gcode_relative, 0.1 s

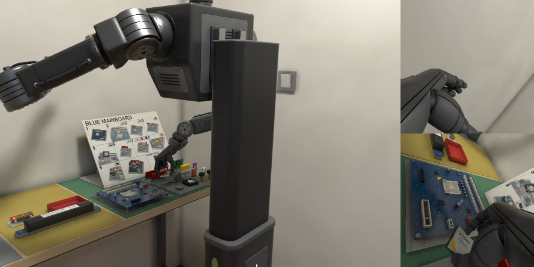R 383 -174 873, -11 -1 -99, 72 68 -9, 20, tips 13 17 104, 13 62 105, 5 38 53, -8 35 47, -18 35 43. L 583 72 1306, -12 -98 17, -96 7 -27, 81, tips 13 10 103, 18 -89 104, 3 -89 105, -11 -90 102, -24 -88 86. Base. Camera -622 763 1330, 64 -74 -21, -75 -66 2

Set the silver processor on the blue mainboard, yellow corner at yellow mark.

T1 G91 G1 X3.5 Y16.6 Z0.7 A-0.7 B-1.1 C-4.0 S5.0
